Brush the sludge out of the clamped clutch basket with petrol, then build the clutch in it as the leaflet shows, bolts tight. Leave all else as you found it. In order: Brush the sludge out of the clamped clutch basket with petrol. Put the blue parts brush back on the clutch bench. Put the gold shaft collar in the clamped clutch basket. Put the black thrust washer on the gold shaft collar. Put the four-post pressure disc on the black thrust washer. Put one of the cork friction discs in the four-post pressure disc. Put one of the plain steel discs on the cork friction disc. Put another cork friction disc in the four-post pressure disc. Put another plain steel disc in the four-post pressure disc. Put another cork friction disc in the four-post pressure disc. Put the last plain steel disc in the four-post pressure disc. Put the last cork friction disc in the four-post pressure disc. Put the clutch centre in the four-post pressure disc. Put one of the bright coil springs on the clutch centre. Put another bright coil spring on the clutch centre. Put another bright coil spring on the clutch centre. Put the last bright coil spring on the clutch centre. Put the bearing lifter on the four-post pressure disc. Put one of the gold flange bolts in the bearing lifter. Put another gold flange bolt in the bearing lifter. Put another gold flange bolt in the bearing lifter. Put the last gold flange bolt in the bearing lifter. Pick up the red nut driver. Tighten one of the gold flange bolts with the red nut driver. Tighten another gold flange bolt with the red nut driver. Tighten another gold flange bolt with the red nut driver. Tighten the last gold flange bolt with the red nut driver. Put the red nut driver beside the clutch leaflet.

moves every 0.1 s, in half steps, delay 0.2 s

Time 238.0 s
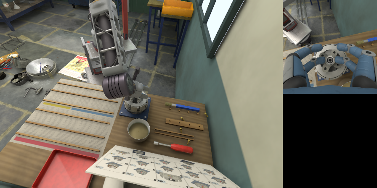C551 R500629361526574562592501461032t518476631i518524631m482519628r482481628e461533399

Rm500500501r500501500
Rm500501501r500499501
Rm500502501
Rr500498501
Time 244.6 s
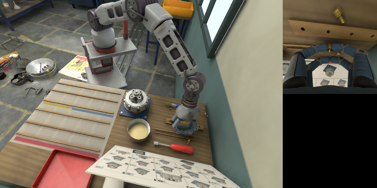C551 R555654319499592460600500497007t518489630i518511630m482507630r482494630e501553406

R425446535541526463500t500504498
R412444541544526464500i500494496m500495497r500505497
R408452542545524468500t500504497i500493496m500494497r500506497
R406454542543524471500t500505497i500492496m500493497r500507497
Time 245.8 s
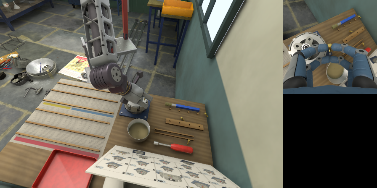C551 R508628344552581527571477434006t518489631i518511631m482506630r482494630e454526403

R473524514531508493500
R491522505516502497500i500493496m500494497r500506497
R496510501506500498500t500503498i500495498m500496498r500504498
Ri500496498m500497498r500503498
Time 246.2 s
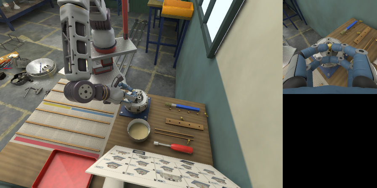C551 R493629352566558548560499420006t518489631i518511631m482506630r482494630e445533395

hold
hold
hold
hold
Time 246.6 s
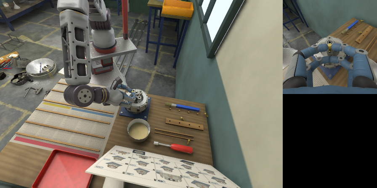C551 R493630352566556549559500420006t518489631i518511631m482506630r482494630e445535394

R501508502
R503514503
R503514503
R502510501
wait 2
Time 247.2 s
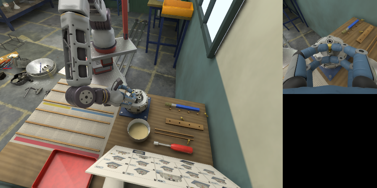C551 R493632353566556549559500420006t518489631i518511631m482506630r482494630e445536393

hold
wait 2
R498504501
R498506499
R498506499
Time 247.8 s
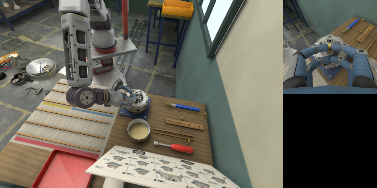C551 R493633353566556549559500420006t518489631i518511631m482506630r482494630e445536393

hold
hold
hold
hold
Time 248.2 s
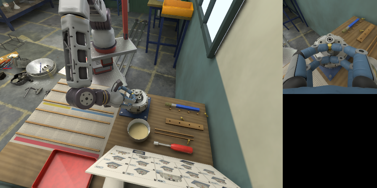C551 R493634353566556549560500420006t518489630i518511631m482506630r482494630e445537392

R498500499
R495500497
R495502497
R497504497
R498502499
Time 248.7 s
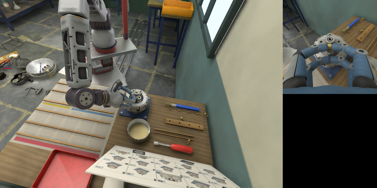C551 R492634352566556549560500420006t518489630i518512631m482506630r482494630e445537392

hold
hold
hold
Rt500501499i500497498m500498499r500502499
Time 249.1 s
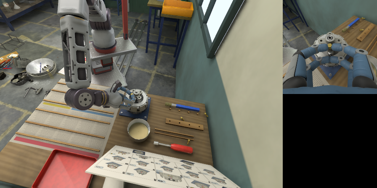C551 R492634352566556549560500420006t518489630i518512631m482506630r482494630e444537392

Rt500501500i500499500m500499500r500501500
Rt500499500i500501500m500501500r500499500
hold
Rt500498500i500502500m500501500r500499500
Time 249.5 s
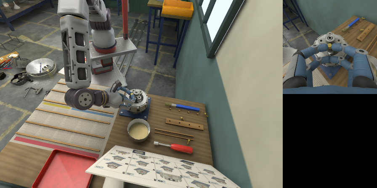C551 R492634352566556549559500420007t518489631i518512631m482507630r482494630e444537392

Rt500496500i500504500m500506500r500494500
Rm500507500r500493500
Ri500502500
Rr500496500
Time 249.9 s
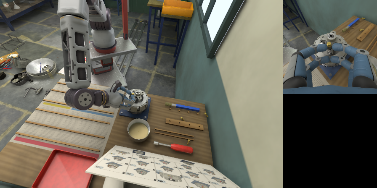C551 R492634352566556549559500420011t518487631i518514631m482509630r482492630e444537392

hold
R499494498
R497484497
R494478495
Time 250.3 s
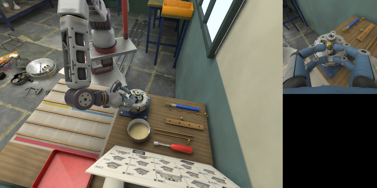C551 R492634352566556549559500420015t518485631i518516631m482514630r482485630e444537392

R493480496
R495484497
R498490499
hold
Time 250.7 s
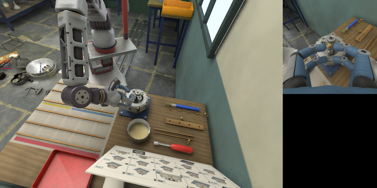C551 R491631351566557549559500420015t518485631i518516631m482515630r482485630e444536393

hold
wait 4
R502500501494500508500t500499500m500501500r500499500
R506502505488500516500
R507502508483500522500
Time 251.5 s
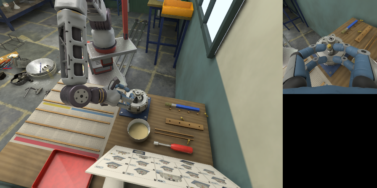C551 R490630351566557549559500420015t518485631i518516631m482515630r482485630e443535393

R508506506482500524500m500501500
R508504506483500522500
R506506505487500519500
R503510503491500511500
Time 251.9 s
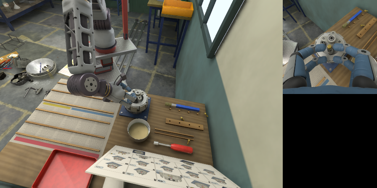C551 R492631352556572541559500420016t518484630i518516631m482516630r482484630e447529399

R501516502
R500512500
R500504500
hold
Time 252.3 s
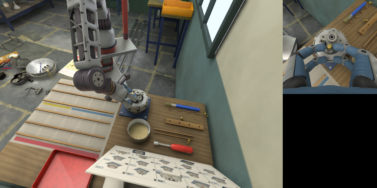C551 R492633353551578537559500420016t518484631i518516631m482516630r482484630e449526402

hold
Rt500504500i500496499m500497500r500503500
Rt500505500i500494499m500495500r500505500
Rt500505500
Rt500504500i500495500m500495500r500505500
Rt500503500i500495500m500495500r500505500
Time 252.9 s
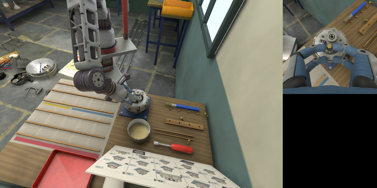C551 R492634353551578537559500420010t518487631i518513631m482514631r482486630e449526402

Rt500498500i500501500m500495500r500505500
Ri500500499m500495500r500505500
Rt500501499i500497498m500499499r500501499
Rt500504499i500494498m500498498r500502498
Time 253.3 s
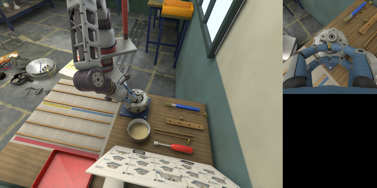C551 R492633353551578537559500420006t518489631i518511632m482508631r482492631e449526402

hold
R500498500t500503499
R501494504m500498499
R502490506
